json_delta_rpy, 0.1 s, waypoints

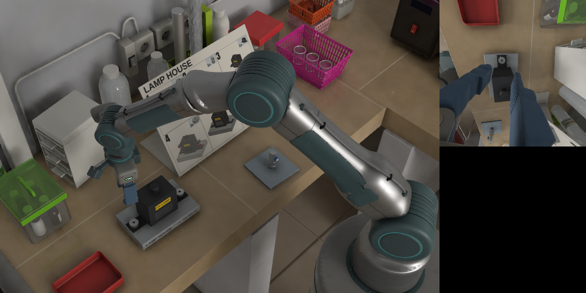R 588 349 196, 16 -3 -99, 96 -21 16, 40. Camera -258 677 1328, 53 -39 -75, -60 -80 0

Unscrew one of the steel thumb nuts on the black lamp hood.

{"arm": {"position": {"x": -1.0, "y": 7.0, "z": -10.0}, "grip": 0.39}}
